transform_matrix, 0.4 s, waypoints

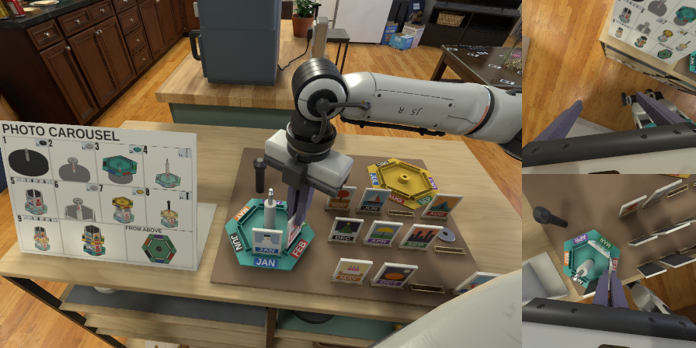R 386 -231 945, 1 0 -100, -89 -46 -1, 5. L 403 362 1175, 0 0 -100, 0 -100 0, 128. Base. Head -26 44. Camera 144 -36 1350, 65 -32 -69, -44 -90 0
right matrix: 0.458 -0.889 0.006 0.386 -0.889 -0.458 0.003 -0.231 0.001 -0.007 -1.000 0.945; gripper: 0.005
left matrix: 1.000 0.000 0.000 0.403 0.000 -1.000 0.000 0.362 0.000 0.000 -1.000 1.175; gripper: 0.128
base: 0.000 0.000 0.000
head: -0.454 0.767

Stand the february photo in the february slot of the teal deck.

right matrix: 0.458 -0.889 0.006 0.386 -0.889 -0.458 0.003 -0.231 0.001 -0.007 -1.000 0.934; gripper: 0.000
base: -0.001 0.000 0.000
